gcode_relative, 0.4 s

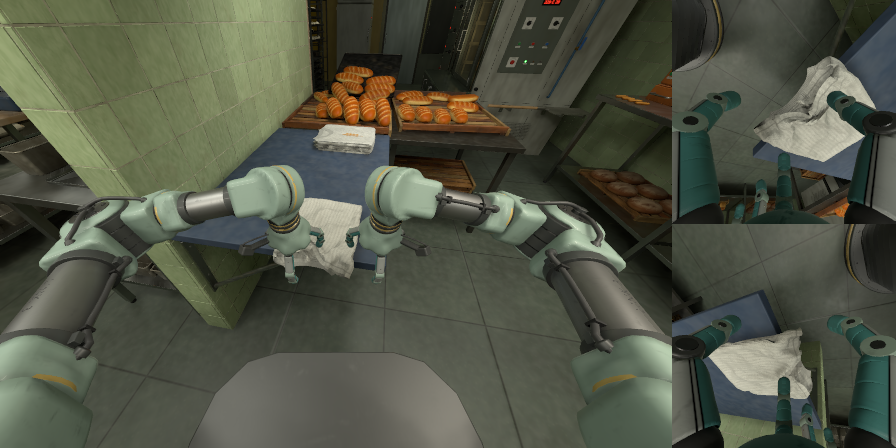R 470 -92 129, 26 0 -97, -48 87 -13, 107, tips 0 -61 147, 53 31 147, -54 31 147. L 470 99 129, 26 0 -97, 49 87 13, 107, tips 0 61 147, 53 -31 147, -53 -31 147. Base. Head 0 42. Camera 109 1 561, 74 0 -67, 0 -100 0

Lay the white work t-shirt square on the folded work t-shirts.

T1 G91 G1 X-0.1 Y0.4 Z0.1 A-0.1 B0.0 C0.0 S107.1
T2 G91 G1 X-0.1 Y0.4 Z0.0 A0.0 B0.0 C0.0 S106.1
M100 (base) -17.2 97.6 -6.2
